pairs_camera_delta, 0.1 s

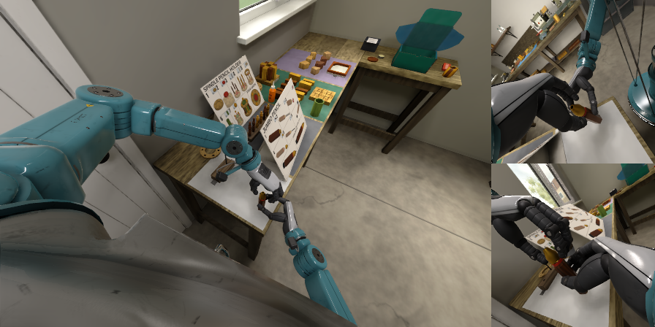R 62 136 624, -85 -28 45, 50 -70 51, 17, tips 16 29 124, 24 61 126, 7 62 125. L 59 103 582, -2 60 80, -92 -32 21, 38, tips 15 -20 125, 24 -73 125, 7 -73 125. Base. Head 25 53. Camera 668, 0 -60 -80

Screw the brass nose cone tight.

R: position x=+0 y=+0 z=+0 rotation rx=-0.1 ry=+0.1 rz=-0.1 grip=-15 thumb thumb_x=+3 thumb_y=+22 thumb_z=-7 index index_x=-2 index_y=-11 index_z=-4 middle middle_x=-2 middle_y=-10 middle_z=-5 | L: position x=+1 y=+1 z=-1 rotation rx=+0.0 ry=-12.2 rz=-17.1 grip=-1 thumb thumb_x=+0 thumb_y=+0 thumb_z=+0 index index_x=+0 index_y=-1 index_z=+0 middle middle_x=+0 middle_y=+0 middle_z=+0 | base forward=+0 left=+0 turn_left=+0.0 | head pan=-0.1 tilt=+0.0
